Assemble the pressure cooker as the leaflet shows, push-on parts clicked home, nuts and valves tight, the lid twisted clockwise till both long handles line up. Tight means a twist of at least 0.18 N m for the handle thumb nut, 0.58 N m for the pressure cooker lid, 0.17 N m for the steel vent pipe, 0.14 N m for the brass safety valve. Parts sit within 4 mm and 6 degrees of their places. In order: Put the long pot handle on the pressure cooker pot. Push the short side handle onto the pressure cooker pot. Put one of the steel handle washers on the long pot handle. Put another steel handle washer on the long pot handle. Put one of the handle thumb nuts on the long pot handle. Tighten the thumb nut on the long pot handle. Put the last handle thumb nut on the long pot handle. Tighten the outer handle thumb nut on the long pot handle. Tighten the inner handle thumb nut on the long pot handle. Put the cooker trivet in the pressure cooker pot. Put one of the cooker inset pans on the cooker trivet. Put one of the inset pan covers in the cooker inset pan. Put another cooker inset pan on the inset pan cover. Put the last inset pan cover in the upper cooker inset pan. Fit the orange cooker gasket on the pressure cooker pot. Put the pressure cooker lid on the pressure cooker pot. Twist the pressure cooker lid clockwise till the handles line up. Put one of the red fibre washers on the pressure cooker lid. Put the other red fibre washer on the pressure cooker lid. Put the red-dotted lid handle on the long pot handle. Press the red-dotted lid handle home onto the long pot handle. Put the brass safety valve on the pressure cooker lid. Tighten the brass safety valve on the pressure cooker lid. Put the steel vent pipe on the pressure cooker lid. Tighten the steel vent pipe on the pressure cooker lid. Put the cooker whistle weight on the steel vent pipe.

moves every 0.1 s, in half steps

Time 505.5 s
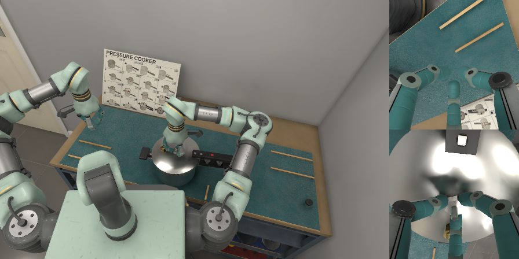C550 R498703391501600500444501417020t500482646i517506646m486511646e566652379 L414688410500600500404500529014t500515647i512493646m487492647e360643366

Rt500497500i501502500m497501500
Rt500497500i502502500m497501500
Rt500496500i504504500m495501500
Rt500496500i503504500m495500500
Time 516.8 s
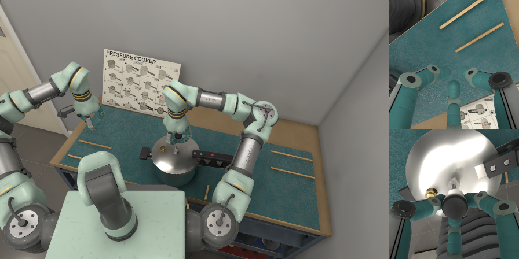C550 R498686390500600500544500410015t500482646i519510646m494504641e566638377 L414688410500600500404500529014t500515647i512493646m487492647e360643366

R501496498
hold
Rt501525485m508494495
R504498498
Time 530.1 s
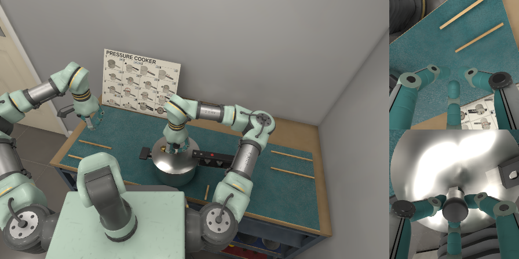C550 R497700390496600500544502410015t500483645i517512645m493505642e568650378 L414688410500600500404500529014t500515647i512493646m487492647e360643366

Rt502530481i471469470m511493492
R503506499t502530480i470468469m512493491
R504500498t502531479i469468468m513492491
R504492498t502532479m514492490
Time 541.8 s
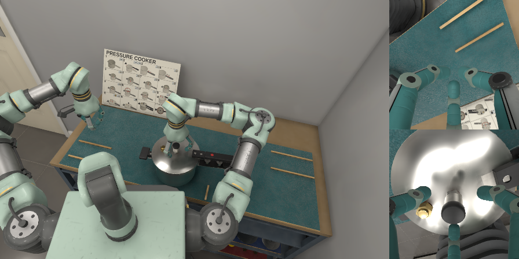C550 R498699391501600501544500410069t500457646i537521646m464521647e567646378 L414688410500600500404500529014t500515647i512493646m487492647e360643366

R501484498
R501466498
R507436500
R518420505
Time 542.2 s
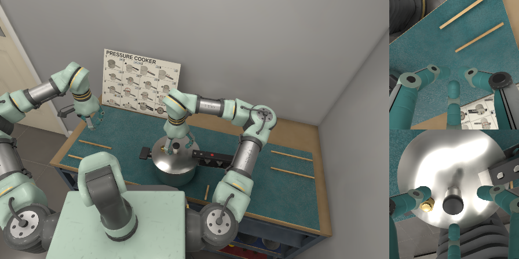C550 R499692391501600501544501410070t500457646i537521646m463521647e567643378 L414688410500600500404500529014t500515647i512493646m487492647e360643366

R553426522
R589450539
R619472552
R629482556
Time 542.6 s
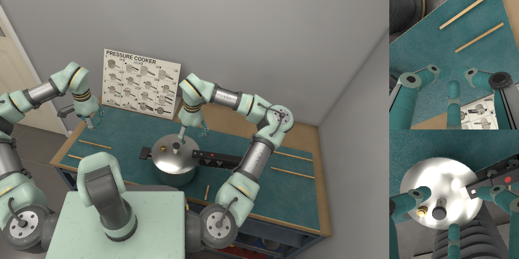C550 R514683398500600501544500410070t500457646i537521646m463521647e576636371 L414688410500600500404500529014t500515647i512493646m487492647e360643366

R629486556
R624486556500500500500
R611486550
R596488544500500500500
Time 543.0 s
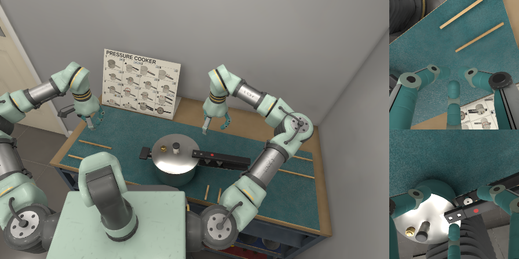C550 R536681408499600500544500410070t500457646i537521646m463521647e587634362 L414688410500600500404500529014t500515647i512493646m487492647e360643366

R571490531500500500500
R549494521
R525496510
hold
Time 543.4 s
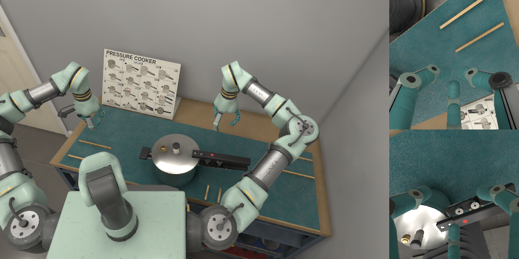C550 R545681412499600500544500410070t500457646i537521646m463521647e590633359 L414688410500600500404500529014t500515647i512493646m487492647e360643366

hold
hold
hold
hold
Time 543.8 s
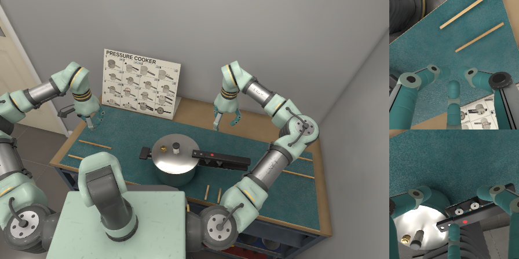C550 R545681412499600500544500410070t500457646i537521646m463521647e590633359 L414688410500600500404500529014t500515647i512493646m487492647e360643366

hold
hold
hold
hold
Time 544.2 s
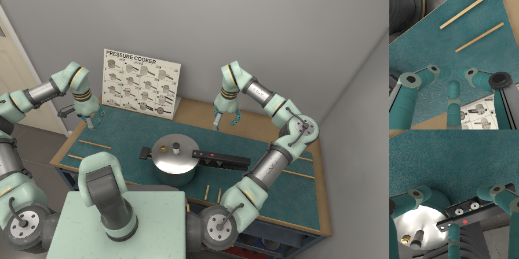C550 R545681412499600500544500410070t500457646i537521646m463521647e590633359 L414688410500600500404500529014t500515647i512493646m487492647e360643366

done
